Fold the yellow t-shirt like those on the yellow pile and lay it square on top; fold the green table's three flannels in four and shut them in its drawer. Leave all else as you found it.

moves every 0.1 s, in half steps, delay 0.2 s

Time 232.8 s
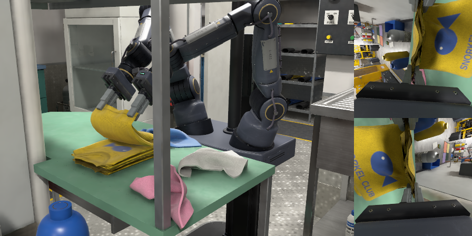C515 R440570515454568443457427447007e476496620 L466570493454568443543573553007e564495535

R483532478516500485500 L486532478519500485500
R484532479516500485500 L485532481519500485500
R487528483517500487500 L487528483517500487500
R489526486519500485500 L488526484517500487500
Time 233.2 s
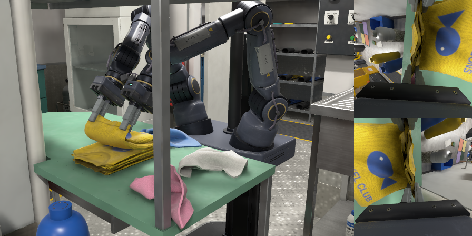C515 R435578510462579453449439439007e469501610 L462578488462580453550560562007e556500528

R493522488518500484500 L492522486517500487500
R494520489516500485500 L493520490519500485500
R493518490517500487500 L494518492518500484500
R494518492517500487500 L494518492516500485500
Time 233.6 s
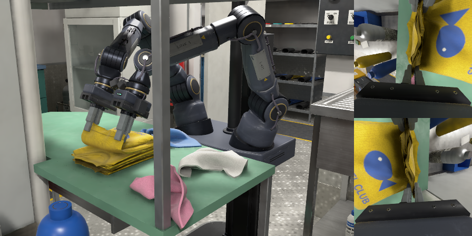C515 R433584506473590466443456431007e462509600 L459584484472590466557543570007e548507520

R494518492517500487500 L494516492517500487500
R494516492517500487500 L495516491517500487500
R496512495517500487500 L497512492517500487500
R498510497517500487500 L496510495517500487500
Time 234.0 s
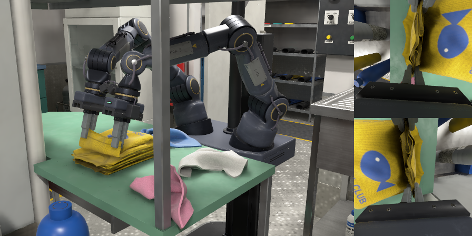C515 R431588504483596478439472426007e458516592 L457588482483596479561527575007e541515515

R498508497516500488500 L498508497516500488500
R498508497514500489500 L499506498513500487500
R500506497513500490500 L500504497511500489500
R502506499511500491500 L499506498510500493500
